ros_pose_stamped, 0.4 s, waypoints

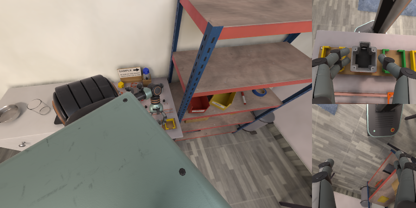R 181 -255 99, 1 0 -100, 0 100 0, 126, tips 0 -75 146, 12 74 147, -12 74 147. L 298 292 74, -28 -48 -83, -87 50 0, 60, tips 0 39 145, 12 -38 147, -12 -38 147. Base. Head 51 57. Camera 95 55 795, 34 42 -84, 78 -63 0
right_pose: {position: {x: 0.1812, y: -0.2547, z: 0.0994}, orientation: {x: 0.000, y: 1.000, z: -0.001, w: 0.003}}
right_gripper: {position: 0.1261}
right_thumb: {thumb_x: 0.0000, thumb_y: -0.0749, thumb_z: 0.1456}
right_index: {index_x: 0.0115, index_y: 0.0736, index_z: 0.1467}
right_middle: {middle_x: -0.0115, middle_y: 0.0736, middle_z: 0.1467}
left_pose: {position: {x: 0.2977, y: 0.2920, z: 0.0738}, orientation: {x: 0.479, y: -0.829, z: 0.145, w: 0.251}}
left_gripper: {position: 0.0602}
left_thumb: {thumb_x: 0.0000, thumb_y: 0.0393, thumb_z: 0.1454}
left_index: {index_x: 0.0115, index_y: -0.0380, index_z: 0.1467}
left_middle: {middle_x: -0.0115, middle_y: -0.0381, middle_z: 0.1468}
base: {forward: 0.0000, left: 0.0000, turn_left: 0.000}
head: {pan: 0.894, tilt: 1.000}

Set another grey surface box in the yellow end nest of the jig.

right_pose: {position: {x: 0.1813, y: -0.2548, z: 0.0993}, orientation: {x: 0.000, y: 1.000, z: -0.002, w: 0.009}}
left_pose: {position: {x: 0.3149, y: 0.3113, z: 0.0986}, orientation: {x: 0.567, y: -0.779, z: 0.111, w: 0.245}}
left_gripper: {position: 0.0606}
left_thumb: {thumb_x: 0.0000, thumb_y: 0.0390, thumb_z: 0.1455}
left_index: {index_x: 0.0115, index_y: -0.0384, index_z: 0.1468}
left_middle: {middle_x: -0.0115, middle_y: -0.0384, middle_z: 0.1468}
base: {forward: 0.0000, left: -0.0001, turn_left: -0.001}
head: {pan: 0.892, tilt: 1.000}
